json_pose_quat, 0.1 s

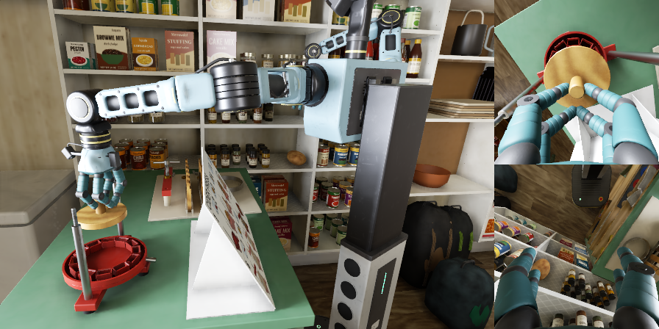R 375 -166 358, 0 0 -100, 0 100 0, 112, tips 19 -66 131, 19 66 131, -19 66 131, -19 -66 131. L 168 715 203, 0 -2 -100, 62 -78 1, 15, tips 19 16 130, 19 -15 130, -19 -5 127, -19 5 127. Base. Camera -519 825 507, 76 -57 -31, -59 -81 3
{"right": {"position": [0.375, -0.166, 0.358], "rotation": [0.001, 0.000, -1.000, 0.000], "gripper": 0.112, "thumb": [0.019, -0.066, 0.131], "index": [0.019, 0.066, 0.131], "middle": [-0.019, 0.066, 0.131], "ring": [-0.019, -0.066, 0.131]}, "left": {"position": [0.168, 0.715, 0.203], "rotation": [0.008, 0.944, 0.329, -0.003], "gripper": 0.015, "thumb": [0.019, 0.016, 0.130], "index": [0.019, -0.015, 0.130], "middle": [-0.019, -0.005, 0.127], "ring": [-0.019, 0.005, 0.127]}, "base": [0.000, 0.000, 0.000]}

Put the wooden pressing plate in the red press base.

{"left": {"position": [0.168, 0.714, 0.137], "rotation": [0.004, 0.934, 0.357, -0.001], "gripper": 0.001, "thumb": [0.019, -0.002, 0.122], "index": [0.019, 0.014, 0.114], "middle": [-0.019, 0.013, 0.116], "ring": [-0.019, -0.013, 0.116]}}
